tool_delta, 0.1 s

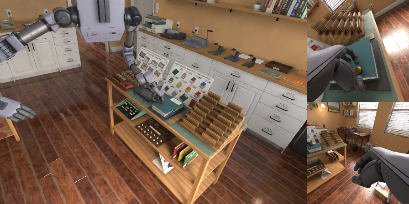R -528 560 649, 33 85 41, 90 -15 -41, 14, tips 15 32 125, 22 62 125, 5 61 126, -11 40 66, -27 37 60. L 101 810 1187, -2 100 0, -90 -1 44, 19, tips 16 -23 108, 23 -71 109, 5 -44 74, -11 -40 66, -27 -38 59. Base. Camera 867, 5 56 82, 100 -8 0

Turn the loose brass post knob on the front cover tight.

R500500500500500500499t500500500i500500500r500500500l500500500 L500500500502499437499t500499500i500501501m500500499r500500499l500500500 B500500500
